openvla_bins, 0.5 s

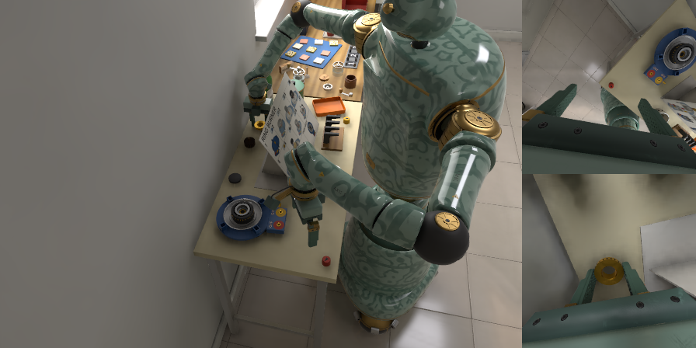R -3 -207 1658, 8 67 74, 96 14 -22, 48. L 106 118 986, 7 67 74, -26 -70 67, 110. Base. Camera 1102, -7 -67 -74

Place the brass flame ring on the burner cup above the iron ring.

124 117 103 126 122 121 88 128 128 128 128 128 128 255 128 128 128
